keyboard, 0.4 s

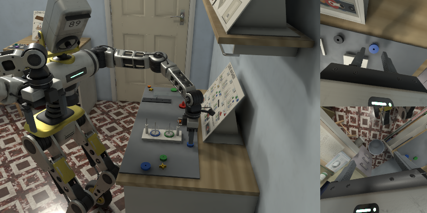R -343 459 710, 0 100 0, 49 0 87, 110. L 156 727 985, 0 100 0, -9 0 -100, 48. Base. Camera 1539, 1 50 87, 100 -2 0

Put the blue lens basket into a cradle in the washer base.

L> f18
